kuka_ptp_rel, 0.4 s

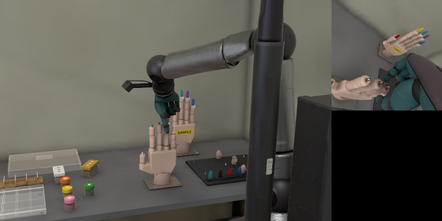R joints -21 7 4 99 -40 59 61, 505 96 196, -6 -18 -98, 92 -38 1, 16, tips 15 25 125, 16 69 125, 6 44 69, -10 40 62, -22 40 55. Torso joints 538. Camera -708 657 616, 88 -40 -27, -42 -91 1

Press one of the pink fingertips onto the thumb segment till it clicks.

PTP_REL {A1 1.37, A2 -1.44, A3 -0.65, A4 -1.50, A5 1.30, A6 1.02, A7 -4.50}
GRIP(15.6)
SET_middle({middle_x 0.0, middle_y -1.4, middle_z 2.8})
SET_ring({ring_x 0.0, ring_y 0.0, ring_z 1.5})
SET_little({little_x 0.6, little_y -1.5, little_z 1.1})
